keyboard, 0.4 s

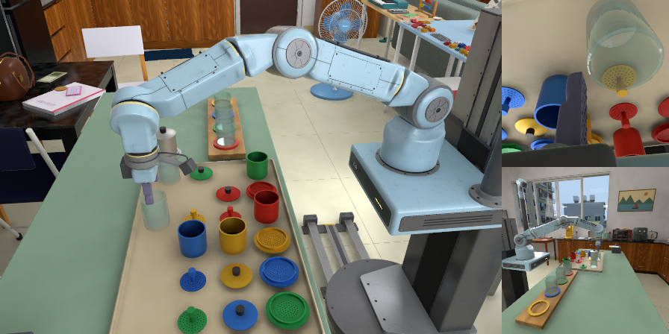R -213 501 669, -1 100 1, -9 -1 100, 72. Base. Camera 1428, 0 54 84, 100 0 0

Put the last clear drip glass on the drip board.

> f29
